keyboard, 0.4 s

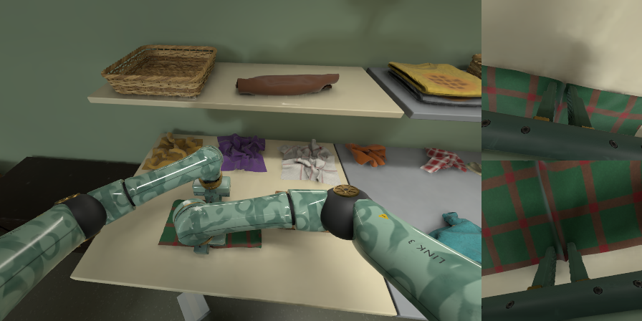R -93 571 217, 1 98 17, 100 -1 -4, 19. L -88 572 352, 0 100 1, 100 0 -5, 18. Base. Head 6 46. Camera 1406, 0 72 70, 100 0 0

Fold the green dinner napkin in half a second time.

R> x6 L> x5
